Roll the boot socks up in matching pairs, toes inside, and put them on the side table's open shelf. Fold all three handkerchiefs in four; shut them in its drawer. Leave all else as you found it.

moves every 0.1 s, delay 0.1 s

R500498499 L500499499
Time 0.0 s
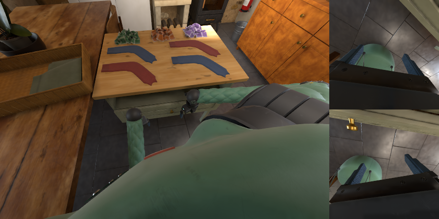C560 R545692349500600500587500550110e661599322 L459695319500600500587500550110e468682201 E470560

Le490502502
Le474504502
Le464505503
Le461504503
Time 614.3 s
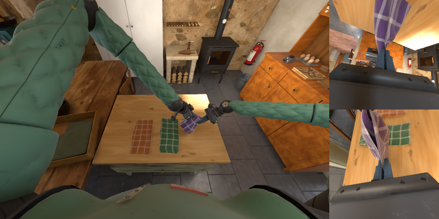C551 R563676361427567488483500599003e679574290 L551653359565574517475500597003e433516361 E500550

hold
R499499499500500500497
R499499499500500500494
hold
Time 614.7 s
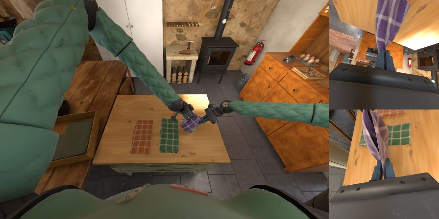C551 R563677361427567488483500599004e679574290 L551653359565574517475500597003e433516361 E500550

R499498499500500500508
hold
hold
hold
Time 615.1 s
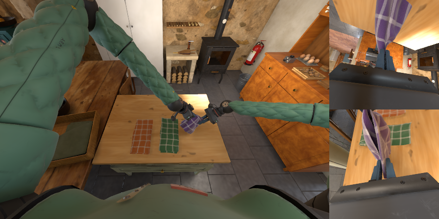C551 R563676361427567488483500599012e679574290 L551653359565574517475500597003e433516361 E500550

R499498499500500500512
hold
R499499499500500499506
hold
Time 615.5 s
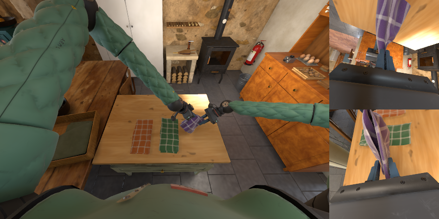C551 R563676361427567487483500599030e679574290 L551653359565574517475500597003e433516361 E500550

R499498499
hold
hold
hold
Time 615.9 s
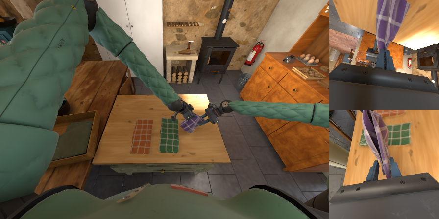C551 R563676361427567487483500599030e679574290 L551653359565574517475500597003e433516361 E500550

hold
R499499498
R499499497
R499499495501500500497
R498500495
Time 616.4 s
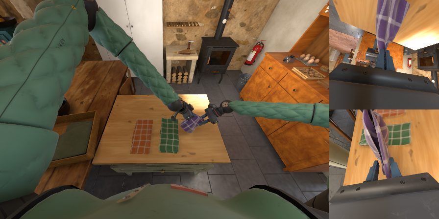C551 R563676361427567488483500599030e679574290 L551653359565574517475500597003e433516361 E500550

R497501495500500500500e497503505
R496502496e496502507
R496501496
R496501497
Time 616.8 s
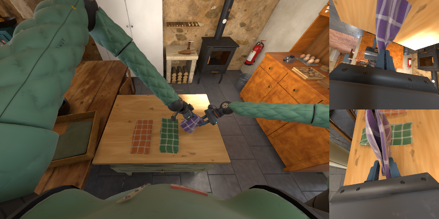C551 R562678359427567488483500599027e679574290 L551653359565574517475500597003e433516361 E500550

R496501497
R497500498
R498499498
hold
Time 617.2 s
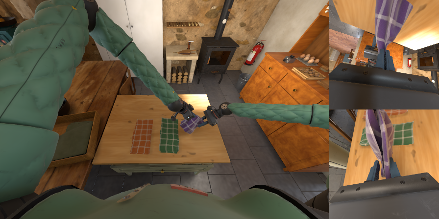C551 R561679358427567488483500599027e679575290 L551653359565574517475500597003e433517361 E500550

hold
hold
hold
R499499499500500500487
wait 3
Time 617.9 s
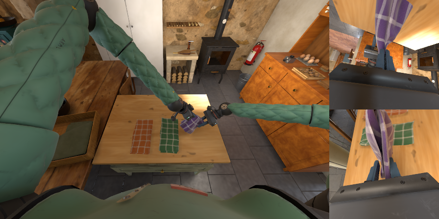C551 R561679358427567488483500599023e679575291 L551653359565574517475500597003e433517361 E500550

hold
hold
R499498499500500500493
R499498499500500500493
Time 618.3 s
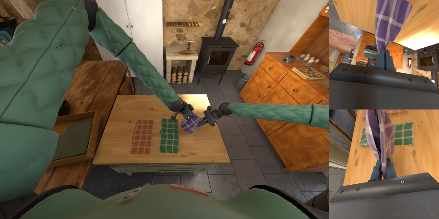C551 R561679358427567488483500599005e679575291 L551653359565574517475500597003e433517361 E500550

R499498499500500500495
hold
hold
hold
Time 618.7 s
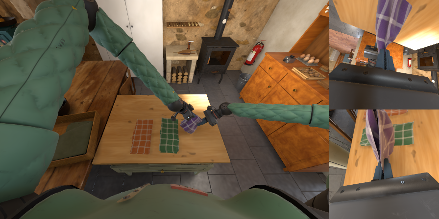C551 R561679358427567488483500599003e679575290 L551654359565574517475500597003e433517361 E500550

hold
hold
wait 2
R500498499501501498500
R502497500501501497500 L499499499500502499500
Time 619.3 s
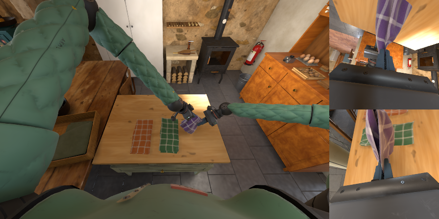C551 R561679358427567488483500599003e679575290 L551653359565574517475500597003e433517361 E500550

R504496500501502494500 L500500499500504499500
R506495501501502491500 L500501499501505498500
R508493503501503489500 L500501499501506498500
R509493503502503488500e498483509 L500501498500507498500
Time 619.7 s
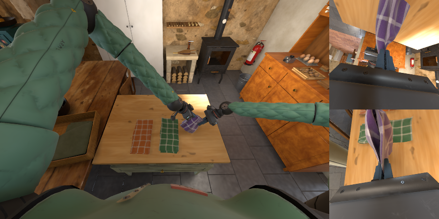C551 R563678359432573490486500599003e679571291 L551654360567573514480500598003e430519362 E500550

R510492502502503486500 L501501499500507497500
R510493501501503486500 L501502499500506497500
R510493501501502486500 L500503499501504497500
R510494501501502486500 L501503500501503497500
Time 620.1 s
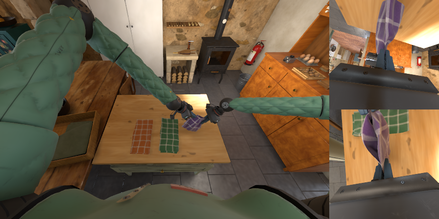C551 R567675360447585495491500600003e679563293 L552655359570571507489500599003e425525362 E500550

R509494500501502486500 L501503500500502497500
R509493500501502486500e492488515 L501503500500502498500
R509493499501501486500e492489515 L501503500500502498500
R509493499501501486500e492492514 L502503500500502498500
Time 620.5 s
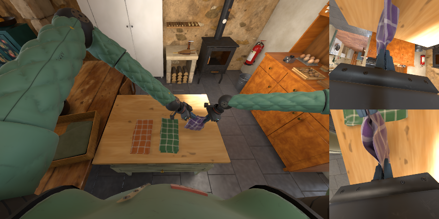C551 R573673361467595498494500600003e677556297 L553657360573568505494500600003e421533363 E500550

R508493499501502486500e493498512 L502503500500501498500
R507492500501502486500e494502511 L502501501501501498500
R507493499501502487500e493505511 L501503499501502498500
R505493499501501490500e493500511 L501501500500502498500
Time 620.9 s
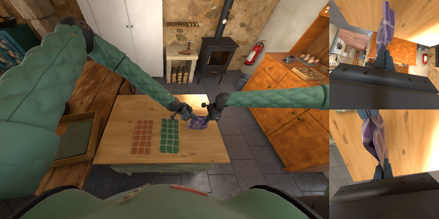C551 R576671361485599500496500600003e676555299 L554659360575566504495500600003e419537363 E500550

R503494499500501493500 L501500500
R502497499500501495500
hold
L499499499
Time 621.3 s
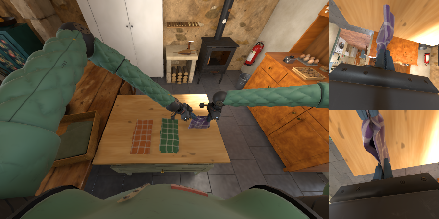C551 R578669361497600500498500600003e675555301 L555660361576565502497500600003e418541363 E500550

hold
hold
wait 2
R500500499 L499500499500501500500
R501503498500501499500 L500504498
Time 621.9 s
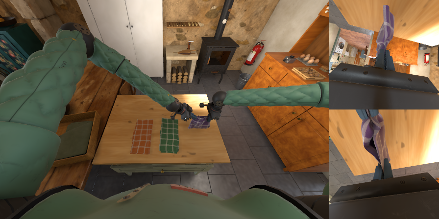C551 R578669361497600500497500600003e675555302 L555660361576565502497500600003e418541364 E500550

R502508497501502498500 L500509498501502500500
R503513496502502498500 L500513497503502499500
R503516493503502498500 L501516494504502499500
R503516491505501499500 L501517491506502500500
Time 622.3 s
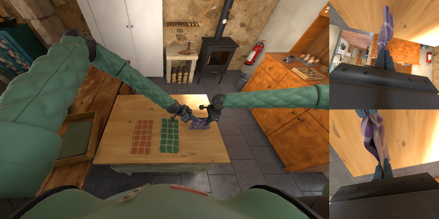C551 R580675360499600503500497600003e674558302 L556666360577564502500497600003e418548364 E500550

R503516489508501500500 L501517488508501500500
R503516487509501500500 L501516485509500500500
R502514486510500499500e502510495 L501515483509500500500
R501513485510500499500 L500513482510500500500
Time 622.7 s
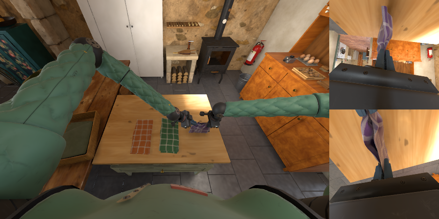C551 R581683355500599515501485599003e677562298 L556674354577563509501485599003e422554365 E500550

R499512485510500500500 L499513482510500500500
R499512484509500500500 L498512482509500500500
R500511483509500500500 L499513480509500500500
R500511482509500500500 L499513480509499500500
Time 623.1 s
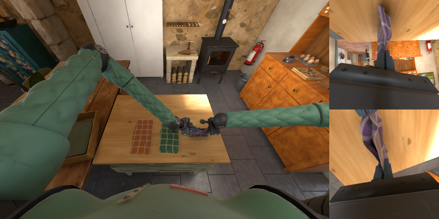C551 R581688349500596528501472596003e679567293 L556680347577561517501471596003e427560365 E500550

R499511482509500500500 L499512481508499500500e506523499
R499510483508500500500 L499511481507500501500e497530497
R499511483508500500500 L498512480507500500500e493536495
R499510482508500500500 L498512480508500500500e492537494
